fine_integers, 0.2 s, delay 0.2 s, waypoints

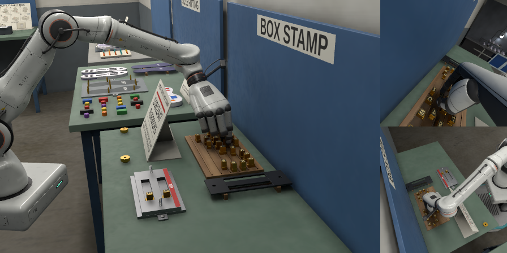R 714 237 44, 21 4 -98, 45 -89 6, 2, tips 21 48 177, 23 82 178, 9 62 103, -14 57 92, -30 56 83. Base. Camera 810 -1025 563, -15 92 -35, 99 15 -4
71405,23731,4390,30308,7260,3318,234,2115,4842,17656,2265,8188,17826,868,6224,10345,-1411,5727,9195,-3008,5563,8318,0,0,0

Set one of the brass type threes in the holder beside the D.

71105,23156,6761,30265,7324,3359,8,2202,5469,17488,2352,7784,17692,870,6226,9754,-1372,5732,8536,-2898,5598,7926,-13,-51,0
